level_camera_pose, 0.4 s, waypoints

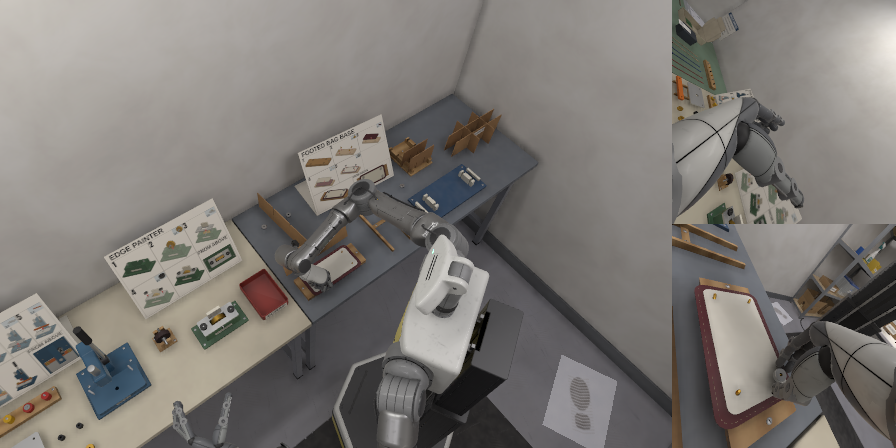R 5 1689 818, -1 100 -1, 99 1 -17, 25, tips 15 30 134, 26 71 135, 7 71 135, -11 44 71. L -272 1248 278, -19 -17 97, 98 -2 19, 104, tips 9 10 133, 25 -112 135, 7 -113 135, -11 -113 131. Base. Camera 1735, 4 84 54, 100 -4 0
R501922454499600499599501483025t500500500i500500500m500500500r500500500 L432812320481483597598498519104t500500500i500500500m500500500r500500500 B500500500

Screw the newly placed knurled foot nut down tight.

R501922455500600500599500487025t500501500m500499500
